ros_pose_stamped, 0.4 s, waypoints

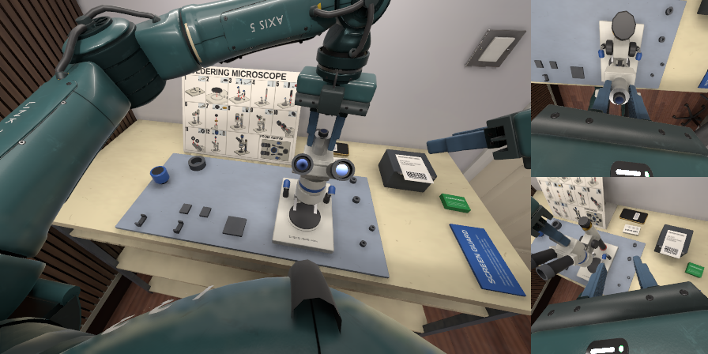R 413 -226 1156, 61 36 -71, 51 -86 0, 48. L 442 -37 1115, 0 0 -100, -17 -98 0, 29. Base. Head 10 46. Camera 108 14 1345, 69 12 -72, 17 -99 0
right_pose: {position: {x: 0.4132, y: -0.2265, z: 1.1561}, orientation: {x: -0.890, y: -0.247, z: -0.369, w: 0.102}}
right_gripper: {position: 0.0478}
left_pose: {position: {x: 0.4415, y: -0.0369, z: 1.1148}, orientation: {x: 0.996, y: -0.088, z: 0.001, w: 0.000}}
left_gripper: {position: 0.0291}
base: {forward: 0.0000, left: 0.0000, turn_left: 0.000}
head: {pan: 0.173, tilt: 0.802}

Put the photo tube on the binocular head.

right_pose: {position: {x: 0.4134, y: -0.2265, z: 1.1559}, orientation: {x: -0.890, y: -0.247, z: -0.369, w: 0.102}}
left_pose: {position: {x: 0.4414, y: -0.0367, z: 1.1138}, orientation: {x: 0.996, y: -0.090, z: 0.001, w: 0.000}}
left_gripper: {position: 0.0391}
base: {forward: -0.0001, left: 0.0000, turn_left: 0.000}
head: {pan: 0.171, tilt: 0.801}
